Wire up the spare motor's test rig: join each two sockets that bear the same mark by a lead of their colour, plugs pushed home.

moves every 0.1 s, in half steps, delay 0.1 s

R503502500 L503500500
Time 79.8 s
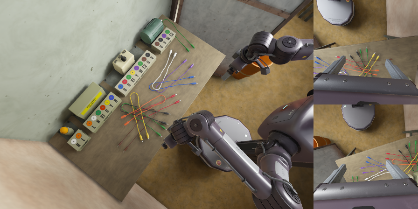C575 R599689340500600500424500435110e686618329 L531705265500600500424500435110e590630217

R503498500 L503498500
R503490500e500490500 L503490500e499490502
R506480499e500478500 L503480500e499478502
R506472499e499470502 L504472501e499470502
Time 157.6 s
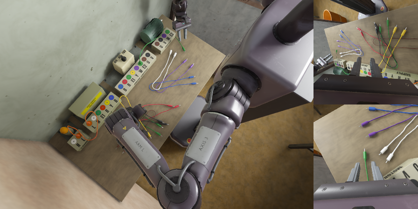C575 R558763432521586454409500459030e594653439 L495711294533587538435550443023e521611225

hold
hold
R503508492
R509518482
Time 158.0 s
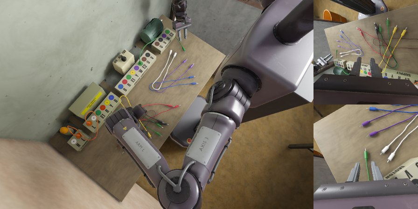C575 R558763432521586454409500458030e594653439 L495711294533587538435550443023e521611225

R516530472
R518540466
R517546468
R512546474
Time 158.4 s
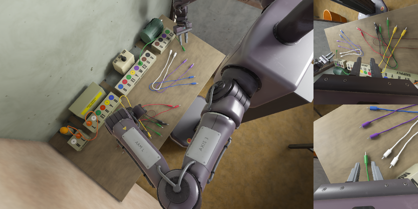C575 R561770426521586454409500458030e596658438 L495711294533587538435550443023e521611225

R507538485
R505526494
R503514500
hold
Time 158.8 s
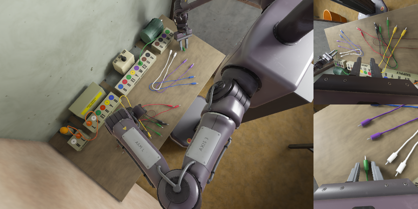C575 R562777423521586454409500458030e595662435 L495711294533587538435550443023e521611225

hold
R503502500500500500470
hold
hold
hold
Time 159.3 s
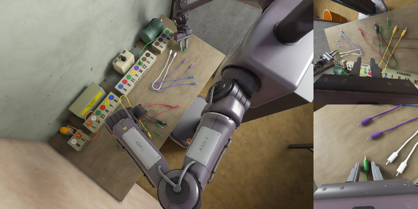C575 R562778423521586454409500458016e595662435 L495711294533587538435550443023e521611225

hold
hold
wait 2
R503486500502500501500
R502466501503500502500
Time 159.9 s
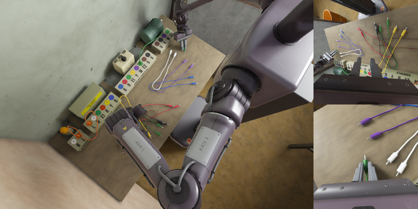C575 R562777423521587454409500458011e596661436 L495711294533586538435550443023e521611225

R498444506507498510500e546448548
R496432512515496519500
R491436521529492527500
R482448527539490535500
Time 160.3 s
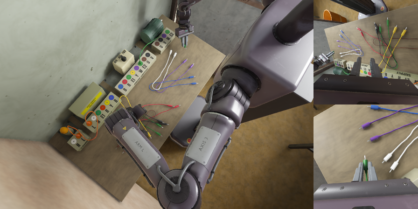C575 R561764425512593464410495456011e610649447 L495711294533586538435550443023e521611225

R468464526542492537500
R456474524544496538500
R444482520544500538500e528488506
R435486516542502540500e509496502
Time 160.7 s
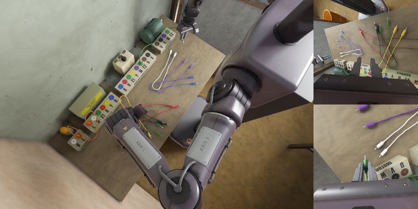C575 R553756431486599496415486449011e621644450 L495711294533587538435550443023e521611225

R433486512542502540500
R439486511542500540500
R457482510544496538500
R483476509545488534500e503502500
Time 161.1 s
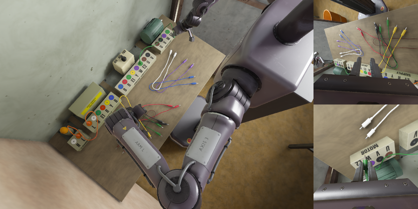C575 R538753434457586527421478443011e622647450 L495711294533587538435550443023e521611225

R526472512541476522500e528492503
R558472517538468509500e558492504
R532486534541472509500e535514497
R483502552543482516500e490544487
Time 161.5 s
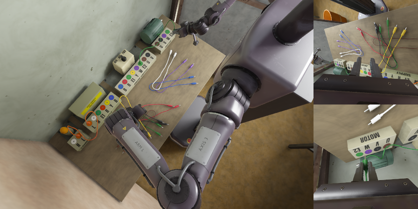C575 R544746437440569541435488425011e629646450 L495711294533586538435550443023e521611225

R452524554535490514500e473564479
R444542548523496513500e476570472
R461544531512498507500e485560473
R483538512505498504500
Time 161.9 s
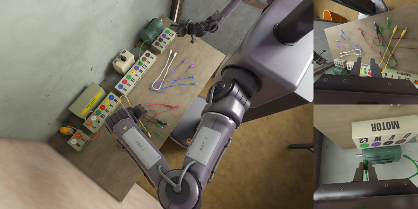C575 R534752448431552551440499420011e624660445 L495711295533587538435550443023e521611225

R496524505
hold
hold
hold
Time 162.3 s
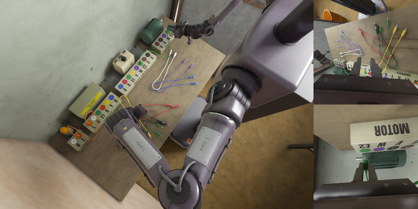C575 R533756449430551551441500419011e623662443 L495711294533587538435550443023e521611225

hold
hold
R501502498
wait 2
R501506498502500501500
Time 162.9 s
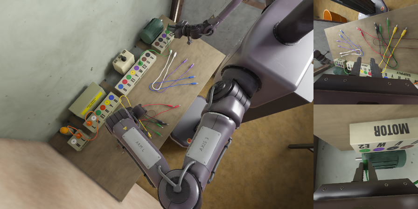C575 R532756449430551551441500419011e623663443 L495711294533587538435550443023e521611225

R500512497
R501514498502500501500
R503514500
R503514500
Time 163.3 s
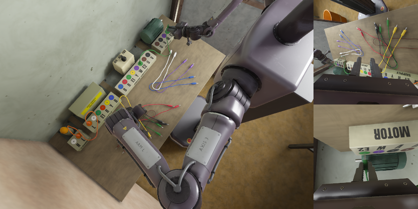C575 R532759449430550551441500419011e622665442 L495711294533587538435550443023e521611225

R503514500
R501516498
R502518497
R504520498
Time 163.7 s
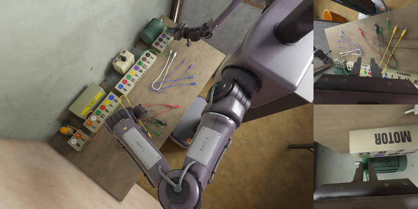C575 R532761449430549552441500420011e621667441 L495711294533587538435550443023e521611225

R504522498
R505524496
R505526496
hold
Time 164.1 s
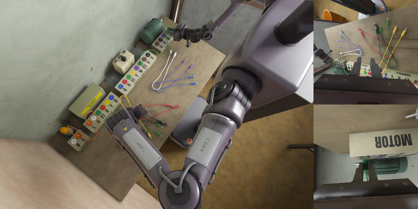C575 R532763449429548552440500420012e620669439 L495711294533587538435550443023e521611225

hold
R504510498
R502504497
R501500498
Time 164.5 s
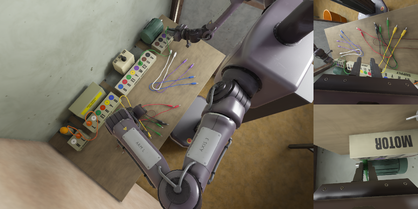C575 R532763449430549552441500420011e620668440 L495711294533587538435550443023e521611225

R501498498
hold
hold
R501498498500500500512
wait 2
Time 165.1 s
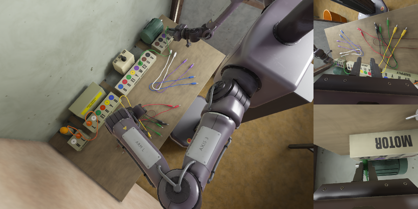C575 R532763449430550552441501419011e621668440 L495711295533587538435550443023e521611225

hold
hold
R504502501
R510496497 L504504505502504501500
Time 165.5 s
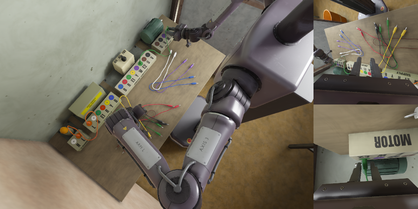C575 R532762449430550552441500419023e621667440 L495711294533587538435550443023e521611225

R518486489e507484510 L507506510504510505500
R534472478498498496500e524472518 L511512521508520509500
R552456472497496490500e559464522 L516516535513530515500
R541458473503486482500e557458521 L520520543517540521500
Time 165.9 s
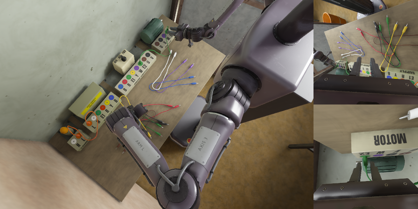C575 R538757446431552550442501419023e628662444 L496713298533586538426549453023e520614226

R505474481513470473500 L524522551517546523500
R474490488520458467500 L523524555518548526500
R463500489520454467500 L520526556518550526500
R461498488514452468500 L523526555519550525500
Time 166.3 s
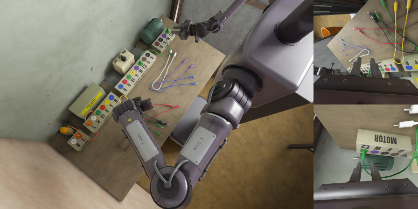C575 R537752442432562540465521409023e629654447 L501717310531587539408537490023e515624228

R463492482505452466500 L526524555519550525500
R470484477494456465500e475450516 L524522554518552526500
R475476471481462465500 L523522555519550527500
R483468467470470464500 L523524555518550526500
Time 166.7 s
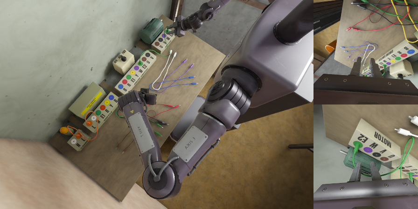C575 R529749437439578517505526403024e624645450 L506723322529587539407517531023e511637232

R494460462461478462500 L523524555518550526500
R502454461456486462500 L523524555518550526500
R508450460456492462500e448466498 L523524555517550528500
R518446463458500460500 L526524555515552527500
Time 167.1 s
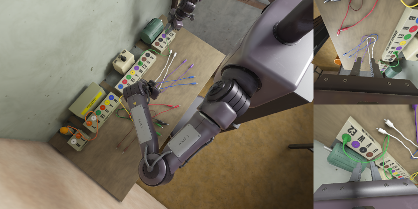C575 R528739429463591484523493403023e616637451 L510728335527588540425493565023e509650239

R531438466462508458500 L525522557515552527500
R549434475473518459500 L523524555517550528503
R573438487491526463500 L524524554517550528500
R584446499506530472500 L527522553515552527500e486532547
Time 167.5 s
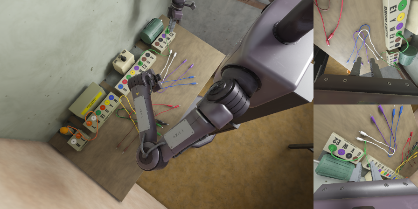C575 R536725424488593465508466406023e615631451 L515733348525588540459472587023e506661249

R582454508516530479500 L526522555515552527500
R566466510514524485500 L523522555515550527505
R540476503507514488500e517482501 L522524554515550527500
R518484499500506490500e499482502 L520526556514550528500
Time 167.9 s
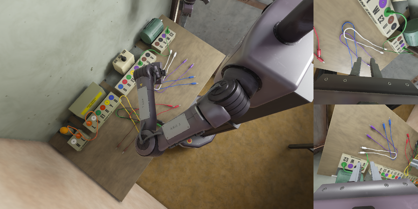C575 R552716425495597475485475404023e624626452 L521738360523588541503458590023e504667260

R507494498499500494500 L520524556514552528500
L522524554515552527500
L524524554515550527500
L524524554514550528500
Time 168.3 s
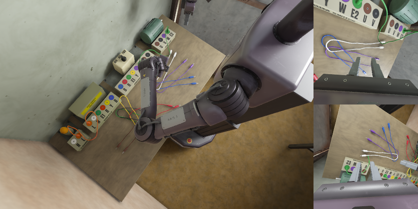C575 R553714425499597475483475405023e624625452 L525743373521589541546454576028e503672272

L523526553514552528500
L521526551512552527500
L521526551512552527500
L521526551513552530500
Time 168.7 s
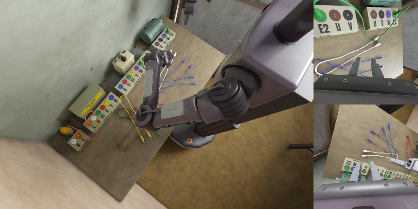C575 R553714425499597475483475405023e623625452 L530749385519589542580461546028e503674285

L522528550513550530500
L522528550512550527500
L521530549511552528500
L519532545509550527500
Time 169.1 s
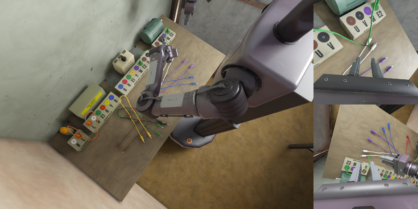C575 R553714425499597475483475405023e624625452 L534755397516589543597479507028e505674298

L518530539509544524500
L513524530508534519500
L509520517505524514500
L504512508504514508500
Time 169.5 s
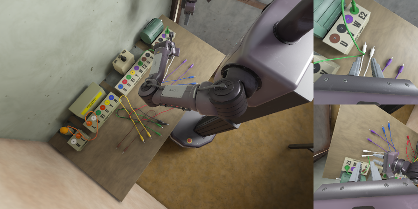C575 R553714426499597475483475405023e624625452 L537761405515589543597496476028e507673308

L502506501
hold
L502502497500500500500
hold
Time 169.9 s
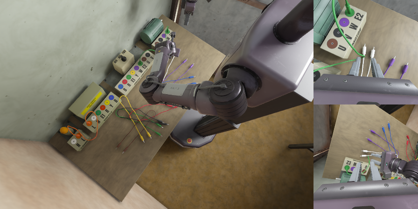C575 R553714425499597475483475405023e624625452 L538762406514589543596498472028e507673309

L500500497
L500500497
R499500494
hold
hold
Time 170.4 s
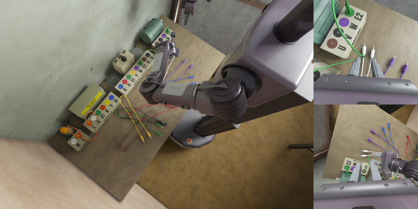C575 R553714425499597475483475405023e623625452 L538762406514589543596499472028e507673308

hold
L504508505
L508518516
L511530526
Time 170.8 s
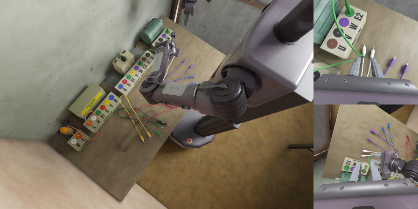C575 R553714425499597475483475405023e623625452 L538763407514589543596498472028e508674311

L511540531
L513544530500502500500
L510544523
L507536510
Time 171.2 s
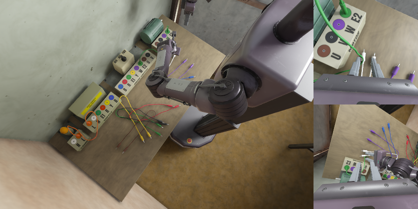C575 R553714425499597475483475405023e623625452 L541772414515589543596498471028e516677319

L503526502
hold
L502514497500500500472
hold
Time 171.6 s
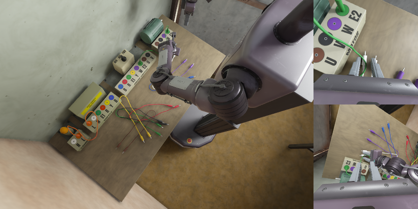C575 R553714425499597475483475405023e623625452 L541775416515589544596498471028e518677321

hold
hold
hold
hold
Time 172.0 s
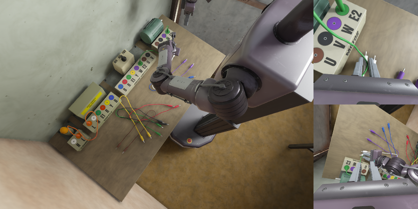C575 R553714425499597475483475405023e623625452 L541776416515589544596498471010e518677321

hold
hold
hold
hold
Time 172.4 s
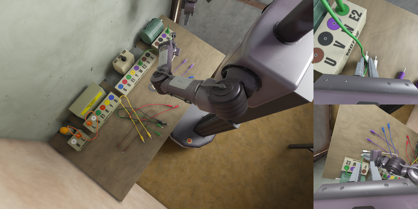C575 R553714425499597475483475405023e623625452 L541776416514589544596499471010e518677321

hold
L505508494498500499520
hold
hold
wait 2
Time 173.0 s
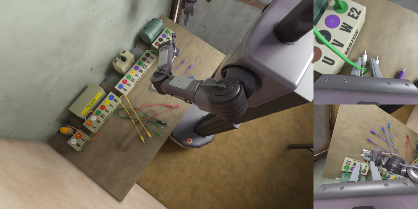C575 R553714425499597475483475405023e623625452 L541777415515589543596498471030e518678321

hold
L500494497
L498484496
L496470489
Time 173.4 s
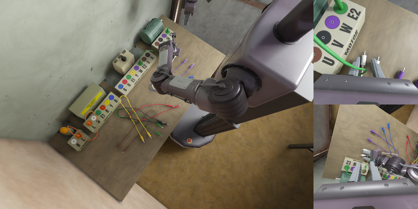C575 R553714425499597475483475405023e623625452 L541775415515589543596498471030e517677320

L493460480
L491456473
L490458464
L491466466
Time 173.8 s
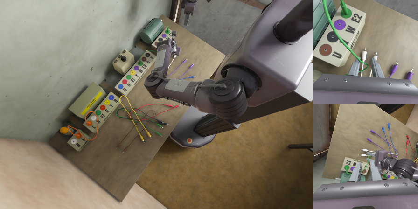C575 R553714425499597475483475405023e623625452 L539765410515589543596498471030e510674313

L492480471
L496490482
L499496492
hold
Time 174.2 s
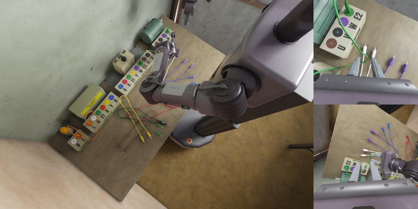C575 R553714425499597475483475405023e623625452 L538762406515589543596498471030e507673309

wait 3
L500502497
L498502496
hold
hold
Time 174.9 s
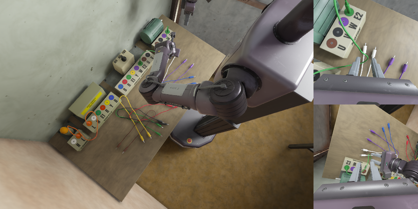C575 R553714425499597475483475405023e623625452 L538762406515589543596498471030e506673308

hold
L505508506502502501500
L508516516502504501500
L513530525500506500500
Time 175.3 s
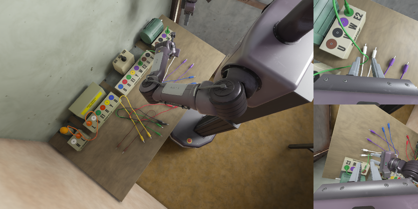C575 R553714425499597475483475405023e623625452 L538764408515589543595499470030e508673311

L516540532500506500500
L517544531500506500500
L512544524
L506536512500502500500
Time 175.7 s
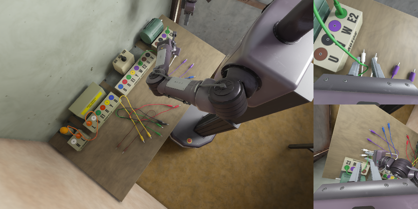C575 R553714425499597475483475405023e623625452 L541773415517589542594498466030e516676320

L503526502
L501514498
hold
hold
